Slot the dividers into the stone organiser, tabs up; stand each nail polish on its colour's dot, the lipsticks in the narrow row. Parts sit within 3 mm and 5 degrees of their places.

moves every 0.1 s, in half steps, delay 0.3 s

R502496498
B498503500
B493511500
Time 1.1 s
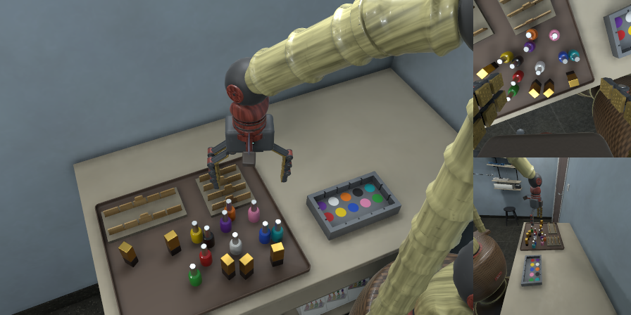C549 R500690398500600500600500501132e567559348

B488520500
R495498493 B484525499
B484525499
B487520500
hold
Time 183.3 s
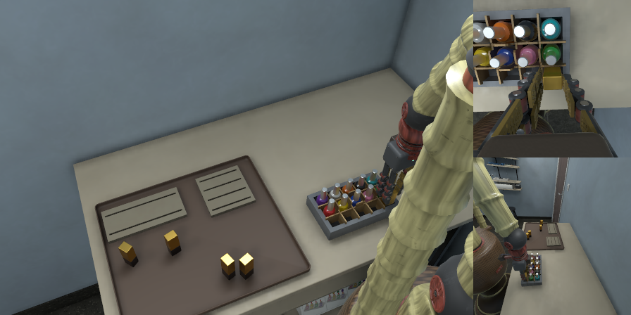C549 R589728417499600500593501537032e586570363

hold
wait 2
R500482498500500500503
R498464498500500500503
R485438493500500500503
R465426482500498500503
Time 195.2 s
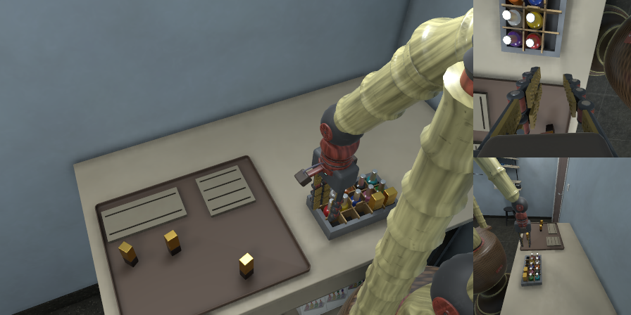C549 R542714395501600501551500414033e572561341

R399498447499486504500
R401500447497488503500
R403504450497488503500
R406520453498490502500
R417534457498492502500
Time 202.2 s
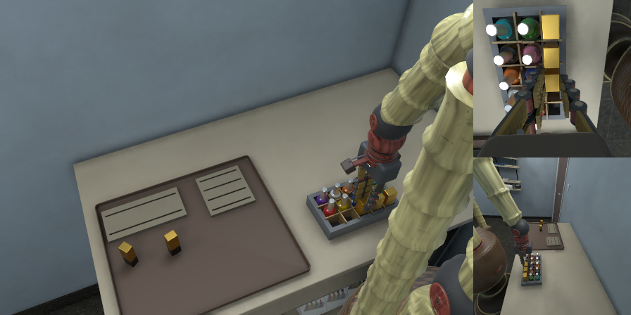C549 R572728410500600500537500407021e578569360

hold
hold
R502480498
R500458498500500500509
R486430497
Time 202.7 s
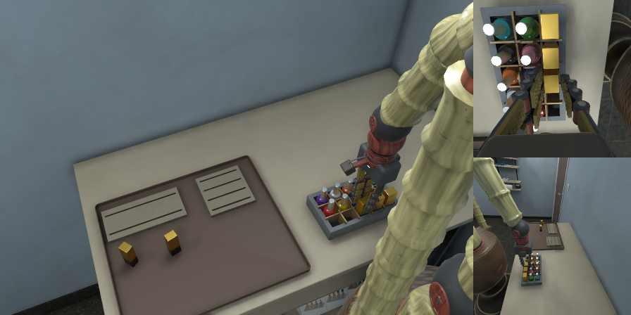C549 R572729410500600499537500407025e578569360

R467418491
R433430487500498500500
R403456483500496502500
R385478481500494502500
R382488480500494502500
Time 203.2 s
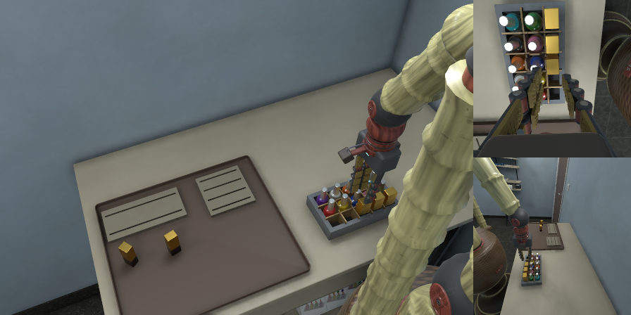C549 R567715409500600500537500407033e578564350

R382492478498492502500
R382494476498492502500
R384496478500492502500
R384498476500492502500
R382498478499492504500
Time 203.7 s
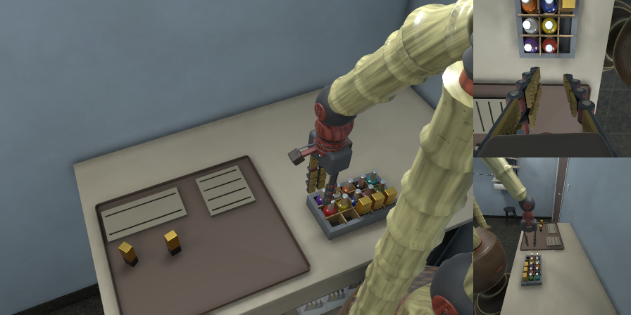C549 R539711405501600500543500410034e570562346

R382498478499490504500
R382498478499490504500
R382498476500490502500
R382498476500492502500
R382498478500492502500
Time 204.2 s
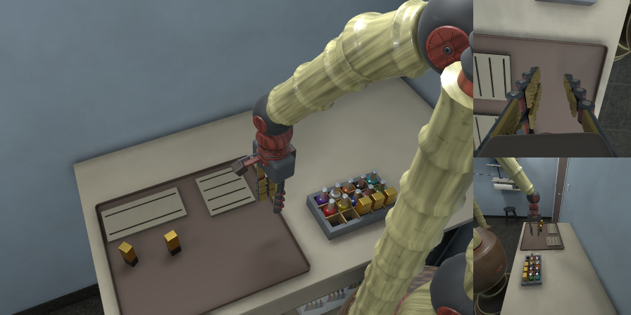C549 R510711400501600500549500413034e558564348

R384500478499492504500
R384504478499492504500
R384510476500492502500
R384516476500494502500
R392532478500494502500
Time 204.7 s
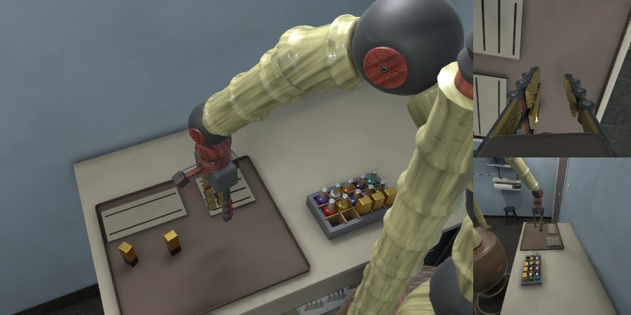C549 R480711395501600500556499417034e542569350

R406546481
R438548486
R467542493
R491524496
hold
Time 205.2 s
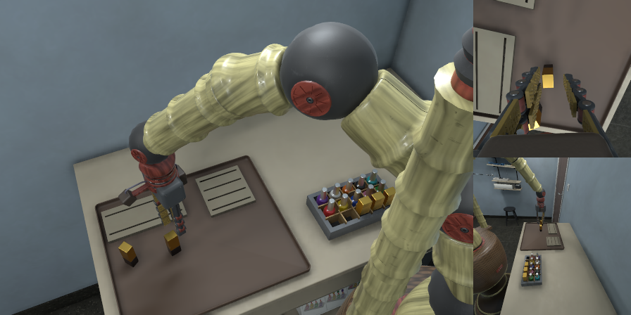C549 R454719390502600500559499420034e524580352

hold
hold
hold
R500512498500496500500
R500524498
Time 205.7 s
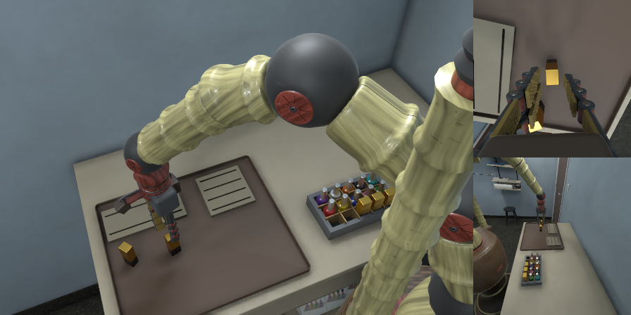C549 R451723390501600500559500419034e520584353

R502530498500496500500
R502524498
R503514497
R503504497
hold
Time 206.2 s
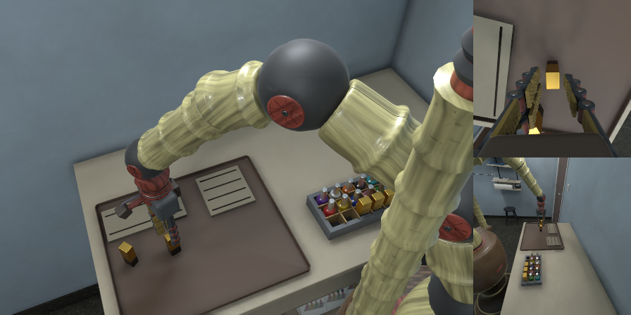C549 R451728390501600500561499421034e518587354

R502496498500500500480
Re488498510
hold
hold
hold
hold
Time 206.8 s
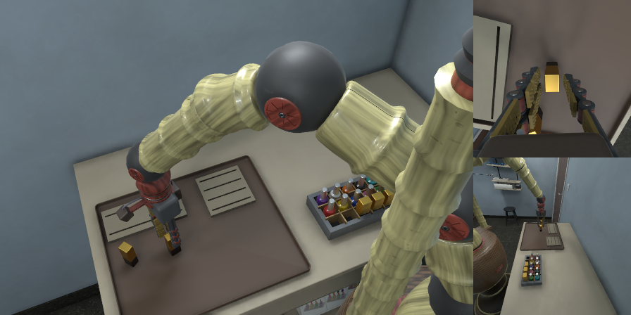C549 R451730390501600500561499421034e516588354

hold
hold
hold
hold
R502494498500500500490
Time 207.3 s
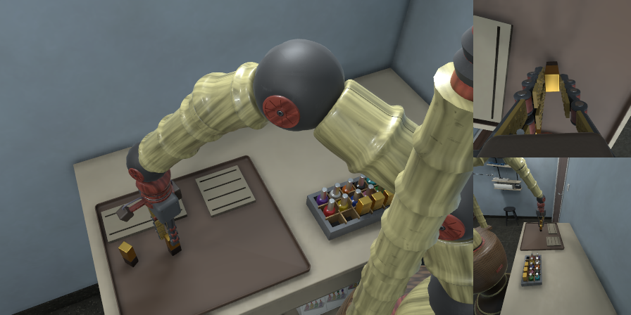C549 R451730390501600500561499421021e516587354

R502488498
R502478498
R502462498
R502444498
R510420500
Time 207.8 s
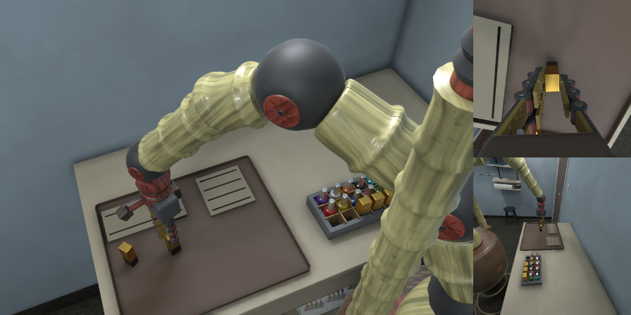C549 R451729390501600500561499421021e516587354

R524406501500502500500
R552408507
R579424511500504500500
R601446514498506500500
R609462516498506498500
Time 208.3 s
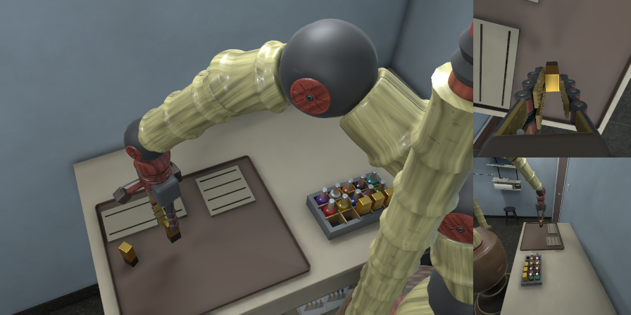C549 R454712390500600500561500421020e524579351

R613478515500508498500
R613486515500508498500
R615492515500510498500
R617496516501510496500
R617498516501510496500
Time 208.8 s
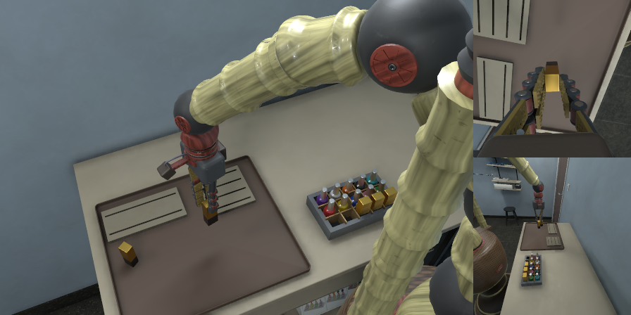C549 R479702394499600500557500418020e543567347

R615498515500510498500
R615496515500510498500
R617498516500510498500
R617498518500510498500
R617500516500510498500
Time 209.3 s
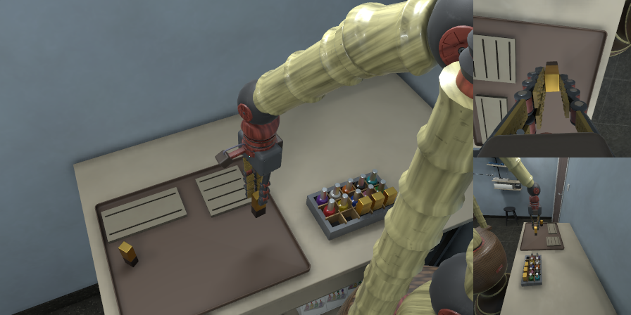C549 R508702398499600500549500413020e559561344

R617500516501508496500
R617504516501508496500
R617508518501508496500
R615516517501508496500
R608530514501506496500
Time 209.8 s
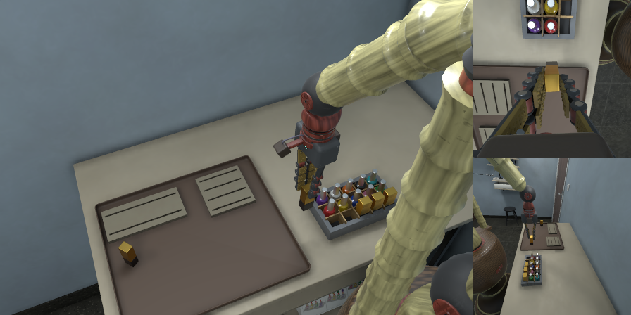C549 R536702403499600499542500409020e571559340

R592546512502504498500
R558550507
R526542502
R505524497501500496500
R500508498
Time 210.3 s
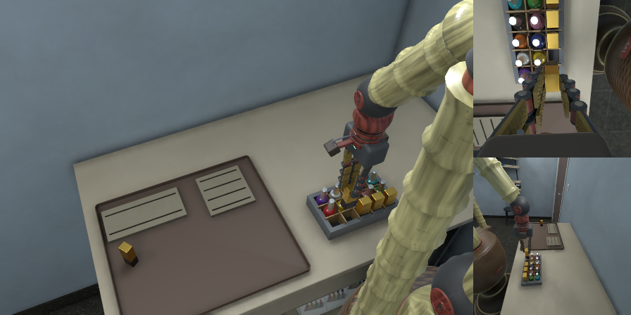C549 R561710407499600499537500407020e577560342

hold
hold
hold
hold
R503500497
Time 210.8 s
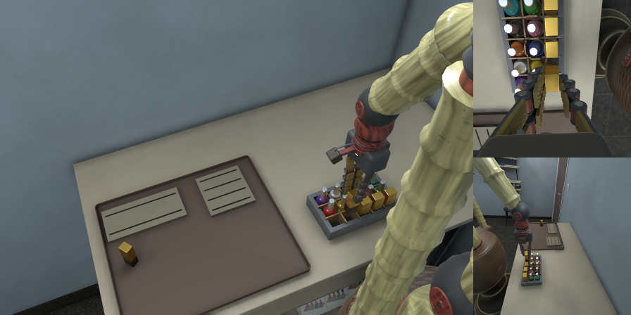C549 R563714407501600500537499407020e577562347

R503504497
R503512495
R503520497
R502534498502500502500
R500544498
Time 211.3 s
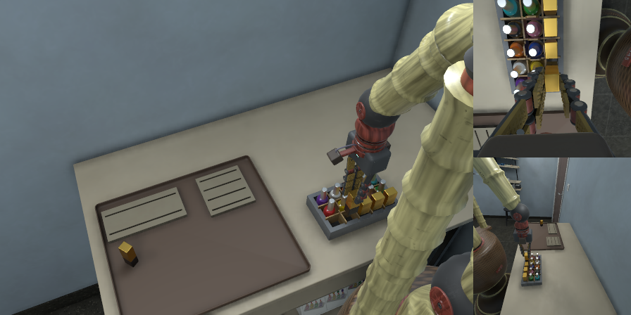C549 R563715407501600500537499407020e577562348

R500546498
R501538496
R503524497
R503514497500500500510
R502504498500500500505
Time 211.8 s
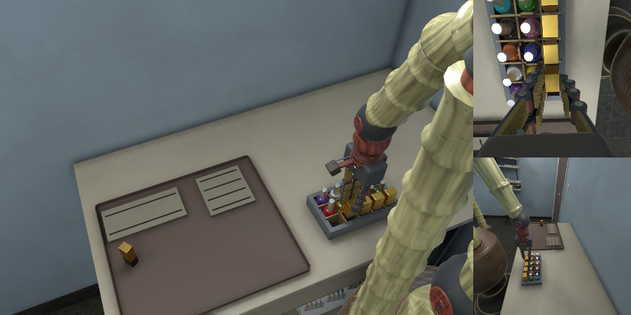C549 R563725407500600500537500407020e575566355

hold
hold
hold
hold
hold
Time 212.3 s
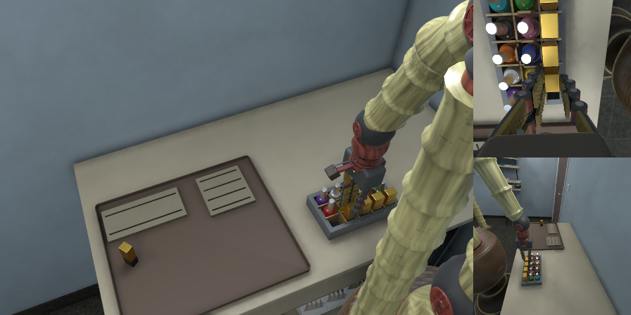C549 R563728407500600500537500407023e574568358

hold
hold
R502480498
R500460498500500500509
R489432495500498500500
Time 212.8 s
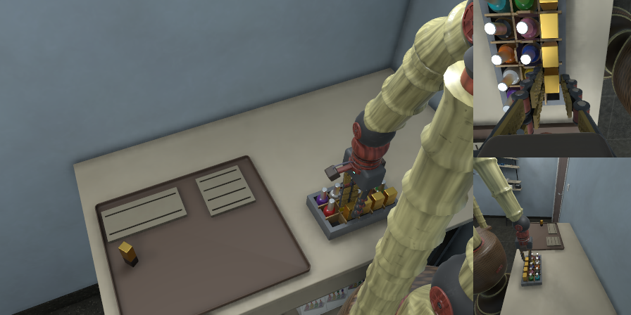C549 R563729407500600500537500407025e574568359

R471420492500492500500
R439430489500482500500
R410456482500472500500
R390478480498462500500
R385486481498456502500
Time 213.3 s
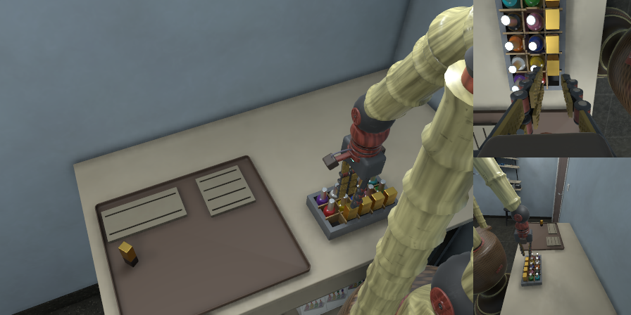C549 R557714405500600501542501409033e575562346

R386492479498452502500
R388494477500448502500
R388496477499444504500
R388496477499442504500
R388498477497438503500
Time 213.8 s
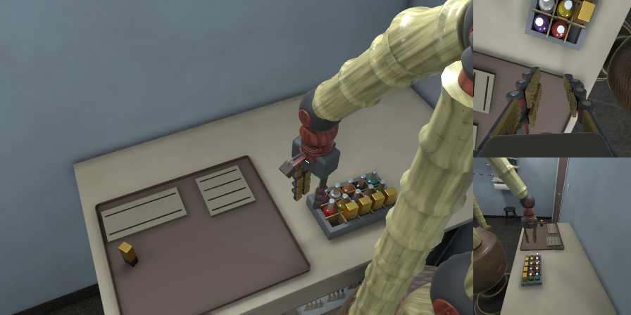C549 R532711401502600500569499428034e568562345

R386498477498436502500
R386498479500436502500
R388498477500436502500
R388498477499434504500
R388498477499434504500
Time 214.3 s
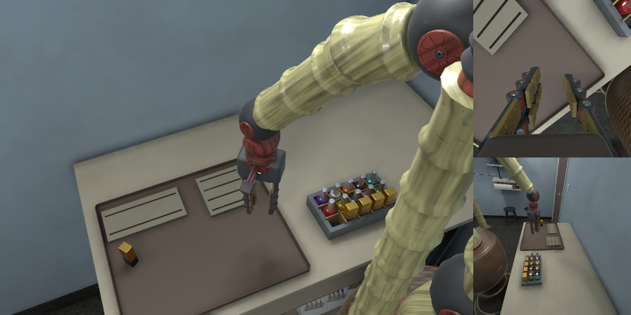C549 R503711396502600500596499472034e555564347

R388498479500436502500
R388498477500438502500
R386498477500440502500
R388498477500442502500
R388500479500444502500
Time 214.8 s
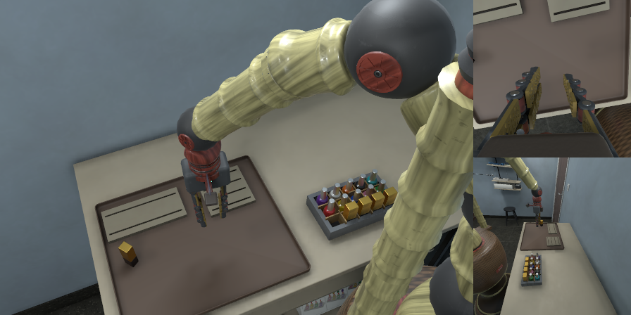C549 R475710391501600501596499527034e540570348

R390504480500448502500
R388510477500452502500
R392518478500458502500
R400532480499464504500
R414544483499472504500
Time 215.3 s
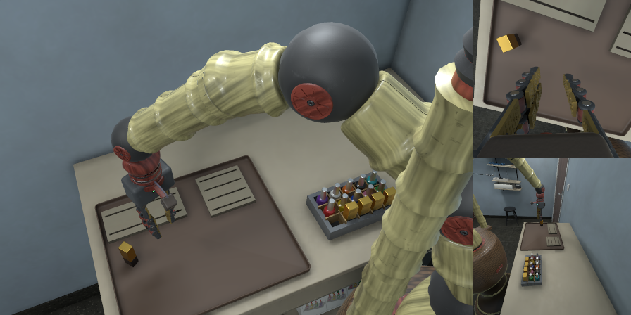C549 R447711386501600500573499569034e523578349

R443546487500484502500
R473538492502492502500
R495522497
hold
hold
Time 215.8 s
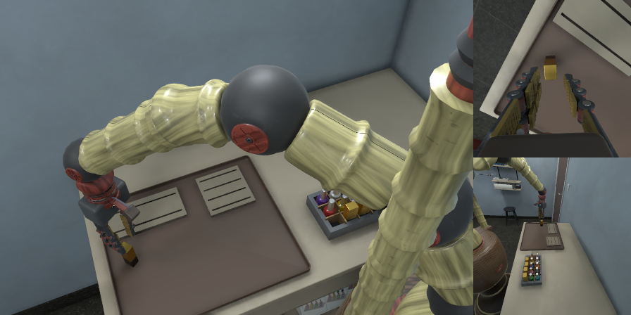C549 R425721382501600500553500585034e506592350

hold
hold
R500512498
R503524497
R503532497
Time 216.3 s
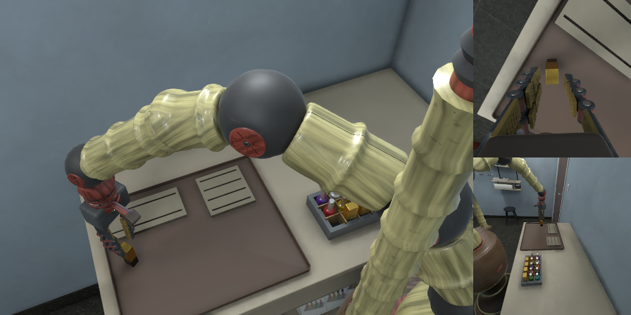C549 R425723382500600500553500585034e505594350

R502526498500500500480
R502514498
hold
hold
R503496497
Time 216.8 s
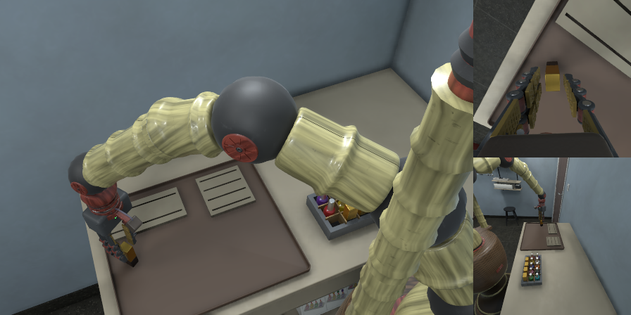C549 R425729382500600500553500585034e503597351

hold
hold
hold
hold
hold
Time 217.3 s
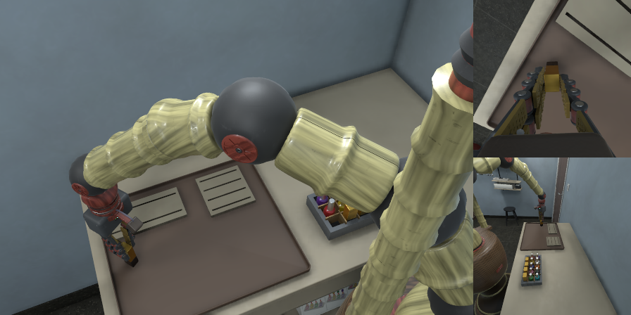C549 R425730382500600500553500585021e503598351

R502494498500500500490
R502488498
R502476498
R502460498
R508446500500502502500
R536440504500510500500
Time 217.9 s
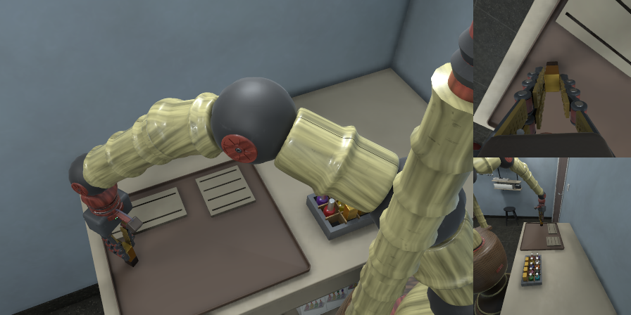C549 R425729382500600500553500585021e503598351

R570440509500520500500
R599454514500532500500
R613470517498542500500
R617486516498548498500
R615492517498554498500
